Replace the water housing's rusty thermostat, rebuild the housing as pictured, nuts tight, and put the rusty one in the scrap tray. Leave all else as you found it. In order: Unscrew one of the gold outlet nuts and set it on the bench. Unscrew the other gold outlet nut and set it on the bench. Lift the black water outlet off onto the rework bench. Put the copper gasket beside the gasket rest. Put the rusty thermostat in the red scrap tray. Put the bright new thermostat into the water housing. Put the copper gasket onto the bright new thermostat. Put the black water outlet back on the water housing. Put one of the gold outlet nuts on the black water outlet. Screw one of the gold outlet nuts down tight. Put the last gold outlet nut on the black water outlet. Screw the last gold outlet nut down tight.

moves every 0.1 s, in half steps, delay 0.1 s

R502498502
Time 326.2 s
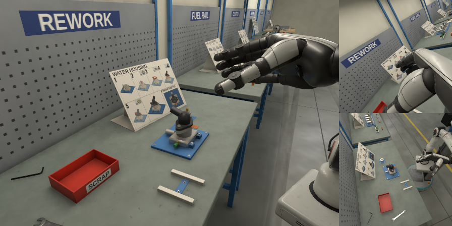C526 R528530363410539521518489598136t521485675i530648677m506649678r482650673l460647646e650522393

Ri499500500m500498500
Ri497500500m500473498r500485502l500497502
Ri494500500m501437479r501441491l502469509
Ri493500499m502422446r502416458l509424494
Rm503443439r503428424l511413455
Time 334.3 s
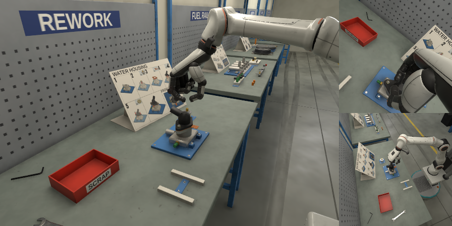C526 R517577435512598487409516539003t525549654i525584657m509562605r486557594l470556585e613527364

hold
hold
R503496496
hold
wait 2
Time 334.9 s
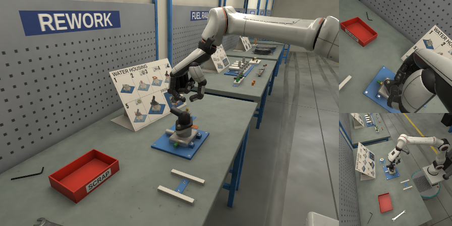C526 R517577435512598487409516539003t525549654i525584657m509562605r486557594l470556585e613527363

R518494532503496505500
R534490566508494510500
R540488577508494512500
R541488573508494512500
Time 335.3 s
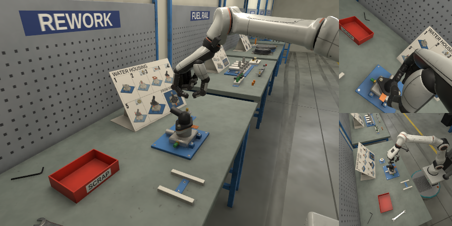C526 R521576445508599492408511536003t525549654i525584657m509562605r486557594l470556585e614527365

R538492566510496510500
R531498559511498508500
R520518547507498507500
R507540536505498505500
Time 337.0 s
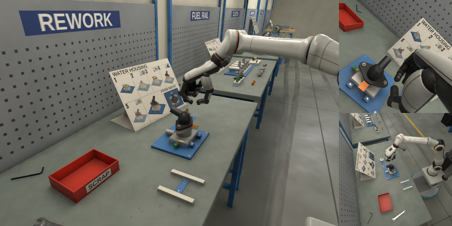C526 R527592463500600500406500533003t525549654i525584657m509562605r486557594l470556585e616536371

R502508498
R502498498
hold
hold
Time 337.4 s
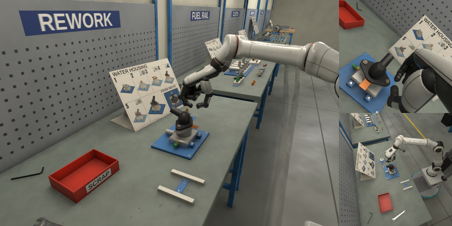C526 R527595463500600500406500533003t525549654i525584657m509562605r486557594l470556585e616540371

R493506495
R483516491
R474524489500498500500
R468528488
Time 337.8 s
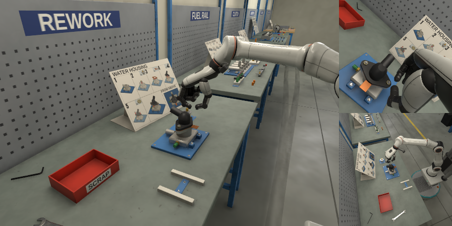C526 R525598462500600500406500533003t525549654i525584657m509562605r486557594l470556585e615540371

R470528488502498500500
R480524490502498500500
R489522492
R498520500
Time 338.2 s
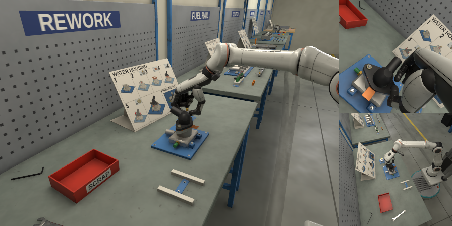C526 R519603460501600500405500531003t525549654i525584657m509562605r486557594l470556585e613541372

R506510513
R511500527
R516498536
R519500538t493501500
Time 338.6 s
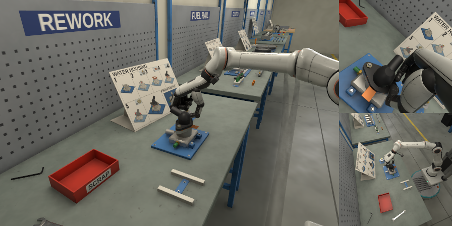C526 R519606462500600500405500531004t530548654i525584657m509562605r486557594l470556585e612542373

R530502526t492502500
R537502509t490506499
R520498479t497502499
R502496470t499500500
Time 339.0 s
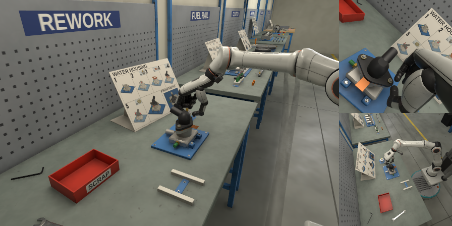C526 R525607466500600500405500532003t524549655i525586657m509562605r486557594l470556585e614541373

R491498462
R486500459498498500500i501493497
R477498473t501500500i502488495
R469500490i503484493
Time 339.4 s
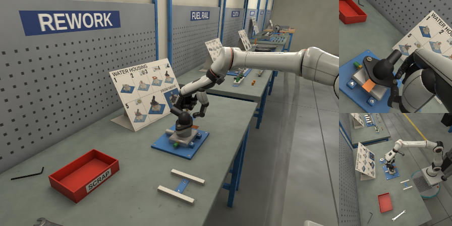C526 R523606462500600501405499532009t524549655i523596661m509562605r486557594l470556585e615540370

R482500507i503483492
R501498518i503486493
R510498531t500505498i503487493
R512498531t498507497i500498499
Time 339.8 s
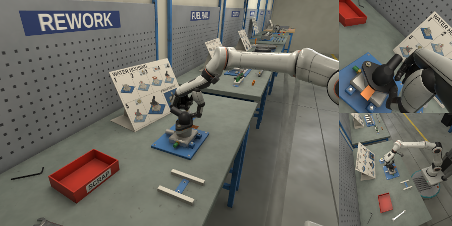C526 R519606462500600500405500532006t526544656i526582655m509561605r486557594l470556585e612542373

R522502514t499506498i499506503
R532498494i498507504
R521494477t500500501i499505503
R502496470t500498501
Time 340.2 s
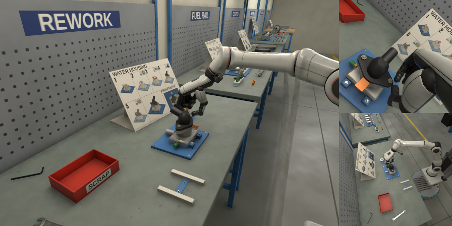C526 R525606465500600500405500531000t524551654i526583656m509562605r486557594l470556585e614541373

R490500466
R487500463
R477500479i501496498
R471500503i500496498
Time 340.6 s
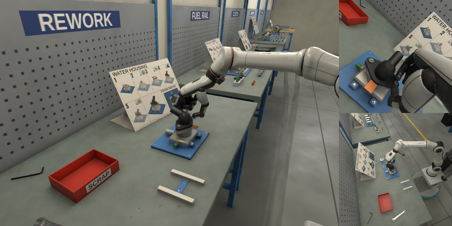C526 R523606460500600500405500531004t524549655i525587658m509562605r486557594l470556585e615540370

R482500519
R503498529i500499500
R514498535i500500501
R517500538t494503499
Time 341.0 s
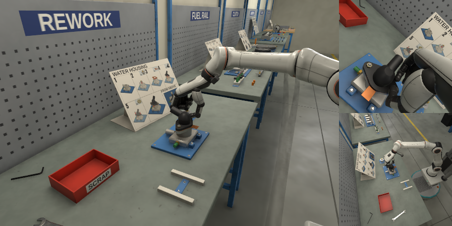C526 R519606462500600499405500531005t530547656i525584656m509561605r486557594l470556585e612542373

R526500523t492506497
R531502496t498503499
R521494477
R502496470t501499500
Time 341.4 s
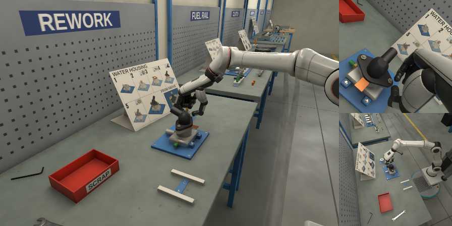C526 R524606466500600500405500531002t523550654i525585657m509561605r486557594l470556585e613542374

R491498464t501499500i500499499
R491500462
R497500475i501496498
Ri501495498
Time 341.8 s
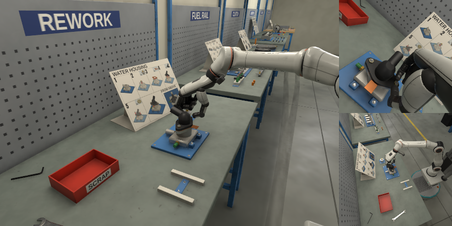C526 R523606460500600500405500531005t524549654i525588658m509562605r486557594l470556585e615540369

Ri500498499
hold
R498498500i500501500
R483498505
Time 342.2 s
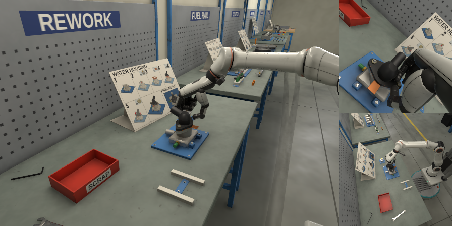C526 R523606459500600500405500531003t524549654i525584656m509561605r486557594l470556585e615539369

R471498511
R484500519
R503498527
R512498535t498502500
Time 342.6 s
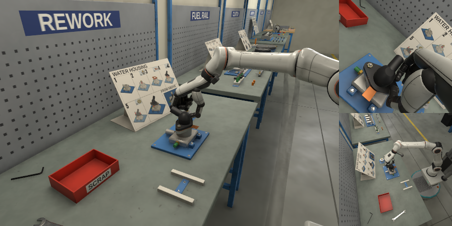C526 R519606462500600499405501531006t529546655i526585656m509562605r486557594l470556585e612542373

R517500538t494503499
R528500524t492507498
R533500496
R521494477t500501500
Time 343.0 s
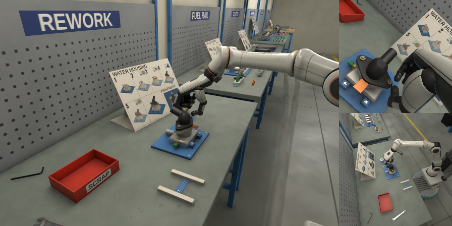C526 R523606467500600500405500531002t523549655i526585656m509562605r486557594l470556585e612542375

R502496470t502499500
R490500466
R486500465i500497499
R479500482i500496499
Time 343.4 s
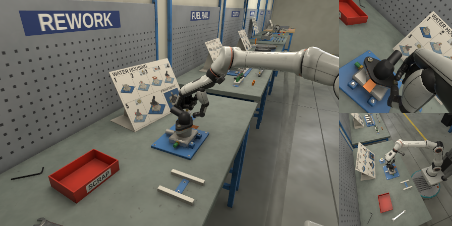C526 R523606461500600500405500531004t524549655i525588657m509562605r486557594l470556585e615540371

R473500503i500496499
R482498519i500499500
R501498529
R514498535
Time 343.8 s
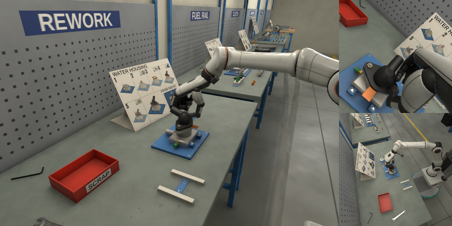C526 R519606461500600500405501531005t528547655i525584657m509561605r486557594l470556585e612541372

R517500538t494503499
R528500526
R533502498t495505498
R521496477t499501500
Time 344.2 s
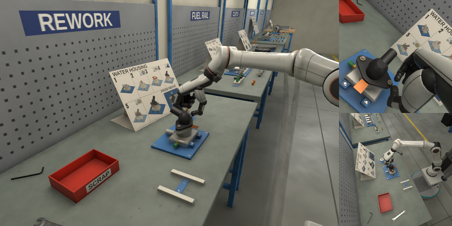C526 R523606467500600500405500531003t524549655i525584657m509561605r486557594l470556585e612542375

R502496470
R492496466t502499500
R488500465
R479500482
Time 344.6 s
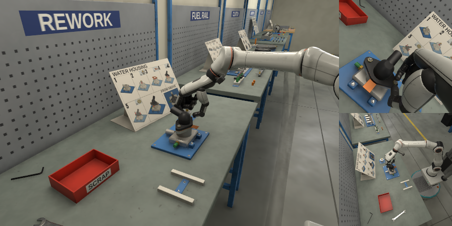C526 R522606460500600500405500531004t524549654i525587658m509562605r486557594l470556585e615540370

R471500503i501496498
R482498519i500499499
R503498529
R514498535
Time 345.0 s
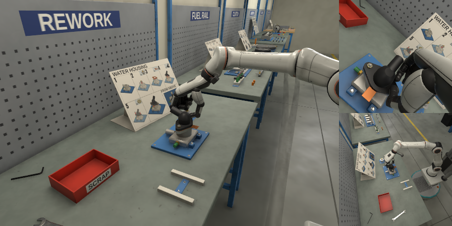C526 R518606461500600500405501531004t528547655i525584656m509561605r486557594l470556585e612541372

R517500538t493502500
R530500526t492503499
R537500507t491507498
R522498480t498502499
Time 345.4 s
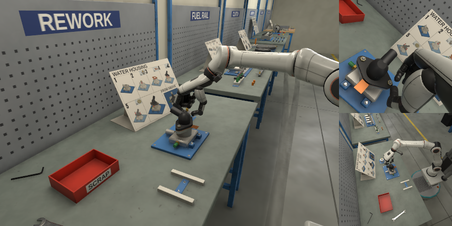C526 R523606466500600500405500531003t525548655i525584656m509561605r486557594l470556585e612542375

R502496470t499500500
R490496466t501499500
R485500462
R479500480
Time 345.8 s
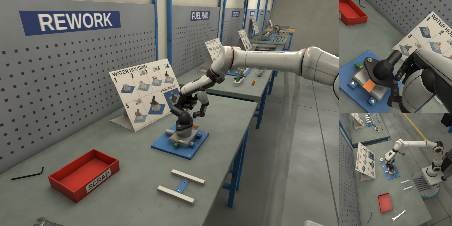C526 R522606460500600500405500531004t524549654i525587657m509562605r486557594l470556585e615540370

R473500503i500497499
R484498519i500499500
R501498529
R512498535
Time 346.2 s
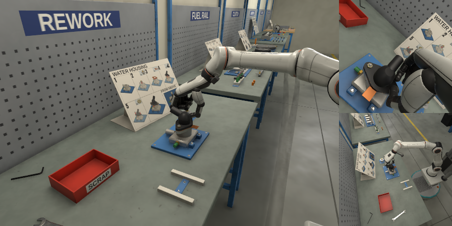C526 R519606462500600499405500531005t530547655i525585656m509561605r486557594l470556585e612542373

R517498538t494503499
R530500526t492504499
R535502501t494506498
R521496477t499501500
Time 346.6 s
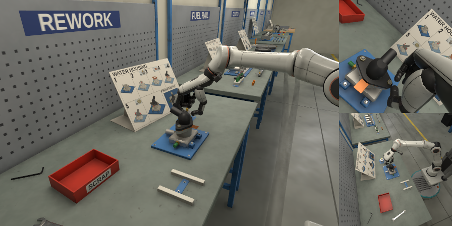C526 R523606467500600500405500531003t524549655i525585657m509561605r486557594l470556585e612542375

R502496470t500499500
R490498466
R489500461t501499500
R495500475i501496499
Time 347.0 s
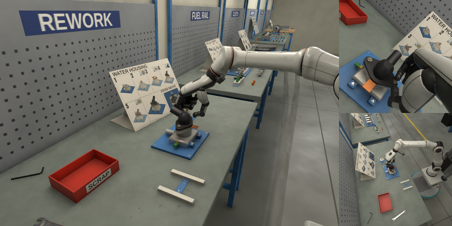C526 R523605461500600500405500531005t524549654i525588658m509562605r486557594l470556585e615540371

Ri501496498
R502498498i500499499
hold
R498496500
R485496505
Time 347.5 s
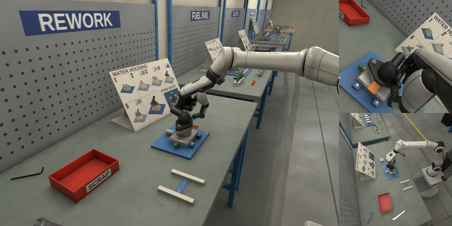C526 R523606459500600500405500531003t524549654i525584656m509561605r486557594l470556585e615539369

R471498511
R482500519
R503498527
R514498535i500500501
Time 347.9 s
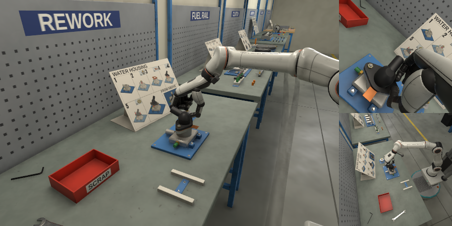C526 R518605461500600499405501531005t528547655i525585656m509561605r486557594l470556585e612542373

R517498538t494503499
R528500524t492506498
R533502496t496505499
R521496477t500501500
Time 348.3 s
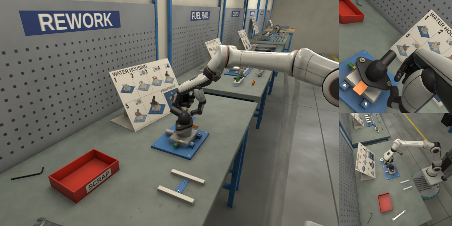C526 R523606467500600500405500531003t523549655i525585657m509561605r486557594l470556585e613542374

R502496468
R490498466t502499500
R486500465
R479500482i501496498
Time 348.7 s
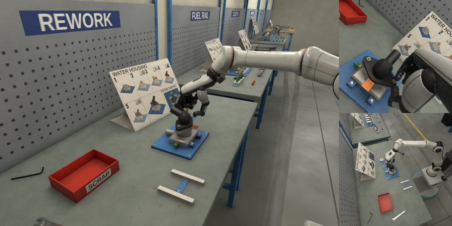C526 R523605462500600500405500531004t524550655i525588658m509562605r486557594l470556585e615540371

R473500503i500497498
R484498519i500499499
R503498529
R512498535
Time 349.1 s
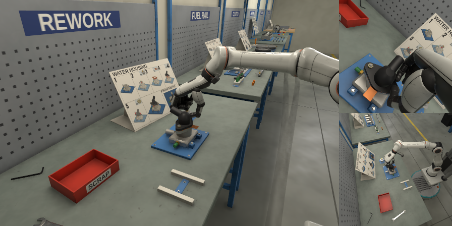C526 R519605461500600500405501531004t528547655i525584656m509561605r486557594l470556585e612542373

R517498538t494502499
R528500526t492504498
R533502498t496504498
R521496477t500501500
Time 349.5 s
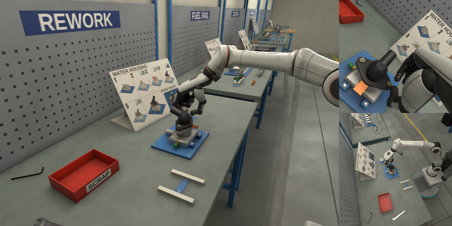C526 R522606467500600500405500531003t524548655i525584656m509561605r486557594l470556585e612542375

R502496470
R492498466
R487500463
R479500480
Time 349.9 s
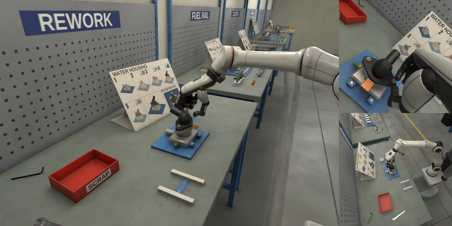C526 R523605461500600500405500531004t524549655i525588657m509562605r486557594l470556585e615540370

R473500503i500496499
R482498521i500499500
R501498529
R512498535
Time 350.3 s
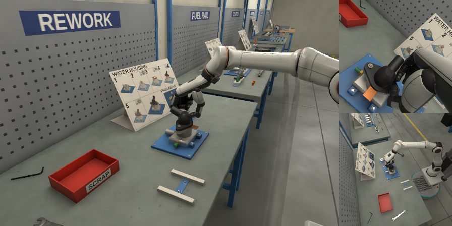C526 R519605461500600500405501531005t528547656i525584656m509561605r486557594l470556585e612542373

R517498538t494502499
R530500526t492503498
R534502502t492506497
R521498477t499501499
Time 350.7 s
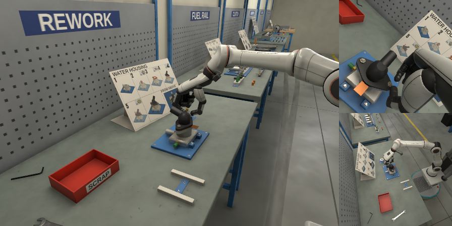C526 R523606467500600500405500531003t525548654i525584657m509561605r486557594l470556585e613542374

R502496468
R492496466t502500501
R487500463t501500501
R479500482
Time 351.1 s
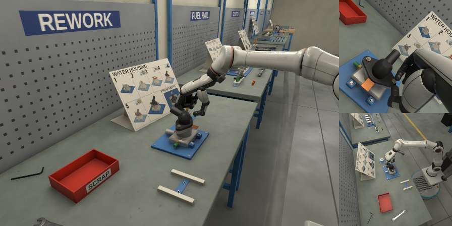C526 R523605461500600500405500531004t524549654i525588658m509562605r486557594l470556585e615540370

R473500503i500496498
R482498519i500499500
R501498527
R512498535
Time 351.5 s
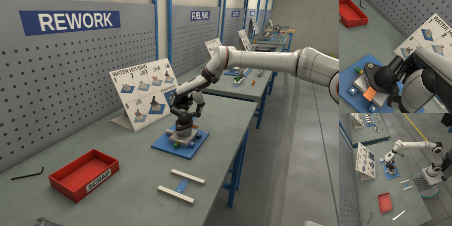C526 R519605461500600500405501531004t526547655i525584656m509561605r486557594l470556585e612541372

R517500538t494502499
R530500526t492504498
R534500502t493506497
R521496477t499501500
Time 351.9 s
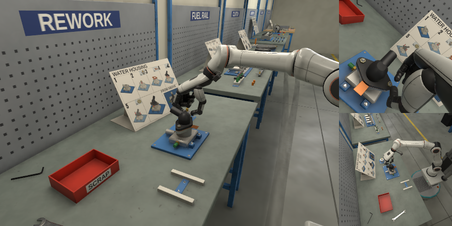C526 R522605467500600500405500531004t524548655i525585657m509561605r486557594l470556585e612542375

R502496468t501500500
R490498466
R489500463t501499500
R497500475i501496498
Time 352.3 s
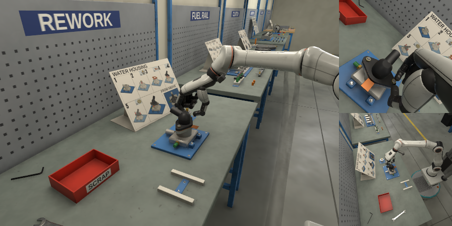C526 R523605462500600500405499531004t524549654i525588658m509562605r486557594l470556585e615540371

Ri501496498
Ri500499499
hold
R498498500
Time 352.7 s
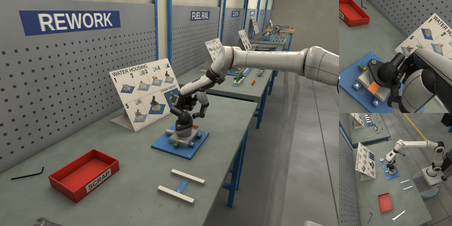C526 R523605459500600500405500531003t524549654i525584656m509561605r486557594l470556585e615539369

R483498505
R471498511
R484500519
R503498527
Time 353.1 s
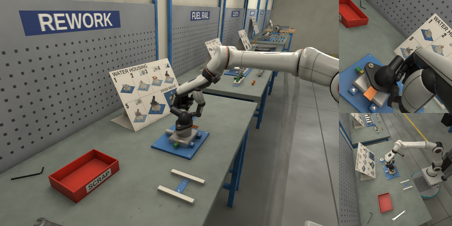C526 R519605460500600500405500531004t525548655i525584656m509562605r486557594l470556585e613541371

R514498535t498502500
R517498538t494503499
R528500526t492505498
R533502498t496504498
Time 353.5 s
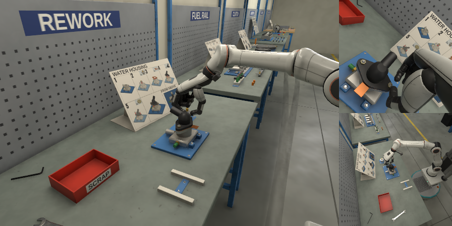C526 R521605467500600500405500531004t524548655i525584656m509561605r486557594l470556585e612542375

R521496477t500501500
R502496468500500500500t501500500
R490498466
R487500463
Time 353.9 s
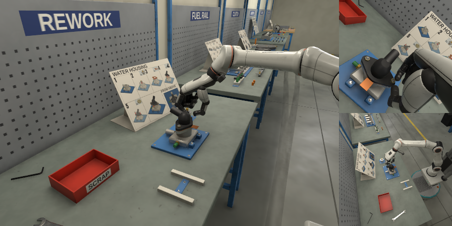C526 R523605462500600500405500531004t524549654i525587657m509562605r486557594l470556585e615540371

R479500480
R473500503i501497499
R484500521i500499500
R503498529
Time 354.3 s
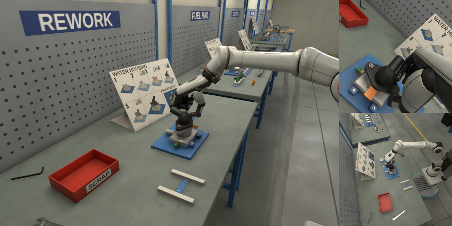C526 R519605460500600500405500531003t525549655i526585656m509561605r486557594l470556585e613541371

R512498535
R517498538t493502499
R532500526t492502499
R540500512t486504498
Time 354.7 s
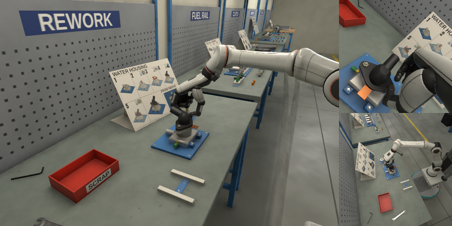C526 R522605466500600500405500531005t526547655i525585657m509561605r486557594l470556585e612542375

R519498483t496502499
R502496470t499501500
R493498464t502500500
R487500463
